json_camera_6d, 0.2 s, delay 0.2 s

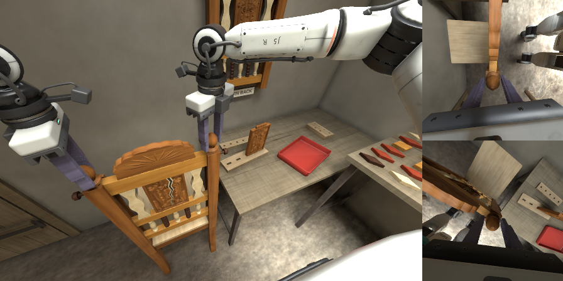R 1 5 472, 0 75 66, 65 -50 57, 48. L -305 87 378, 1 75 66, 53 56 -64, 48. Base. Head -20 41. Camera 697, 0 -75 -66
{"right": {"position": [0.001, 0.005, 0.472], "rotation": [-0.759, -0.429, 0.490, 0.651, -0.500, 0.572], "gripper": 0.048}, "left": {"position": [-0.305, 0.087, 0.378], "rotation": [0.848, -0.354, 0.395, 0.530, 0.558, -0.639], "gripper": 0.048}, "base": [0.000, 0.000, 0.000], "head": [-0.351, 0.722]}

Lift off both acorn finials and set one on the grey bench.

{"right": {"position": [0.001, 0.005, 0.472], "rotation": [0.098, -0.656, 0.749, 0.995, 0.067, -0.071], "gripper": 0.048}, "left": {"position": [-0.305, 0.086, 0.378], "rotation": [0.923, 0.250, -0.291, -0.384, 0.611, -0.692], "gripper": 0.047}, "base": [0.000, 0.000, -0.001], "head": [-0.351, 0.722]}
